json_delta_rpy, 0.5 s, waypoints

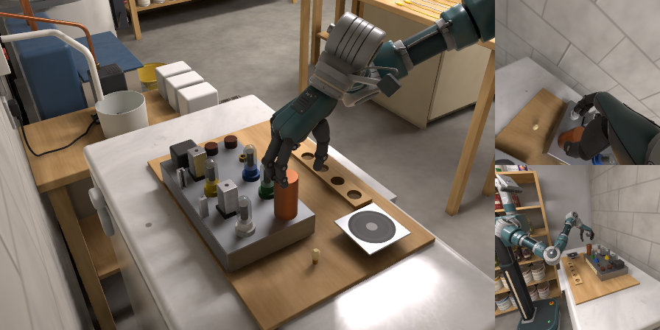R 588 -33 185, 1 1 -100, 99 17 2, 58, tips 15 10 124, 24 83 125, 6 83 125, -10 40 66, -22 39 59. Base. Camera 854 516 652, -25 -76 -60, -94 34 -4

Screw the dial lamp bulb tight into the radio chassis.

{"arm": {"position": {"x": -0.8, "y": 1.9, "z": -0.5}, "grip": 0.61, "thumb": {"thumb_x": 0.2, "thumb_y": -0.4, "thumb_z": 0.0}, "index": {"index_x": -0.5, "index_y": 2.1, "index_z": 0.5}, "middle": {"middle_x": 0.0, "middle_y": -2.4, "middle_z": -1.0}, "ring": {"ring_x": 0.0, "ring_y": 0.1, "ring_z": -0.3}, "little": {"little_x": 0.1, "little_y": 0.0, "little_z": 0.0}}, "base": {"forward": 0.0, "left": 0.5, "turn_left": 0.0}}
